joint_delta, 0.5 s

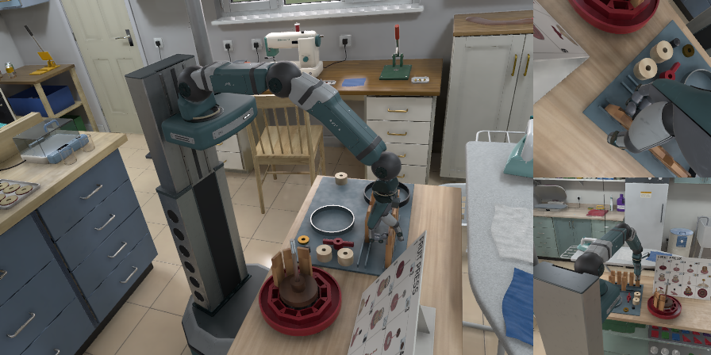R joints -3 77 56 47 165, 721 30 895, 57 19 -80, -76 -25 -60, 17, tips 15 36 125, 22 67 93, 4 70 99. Torso joints 821. Base. Camera 1039 -834 1699, -57 63 -53, 79 59 -14

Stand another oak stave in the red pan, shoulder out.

R500500500498500483t503518494i500500500m500500500 B500500500
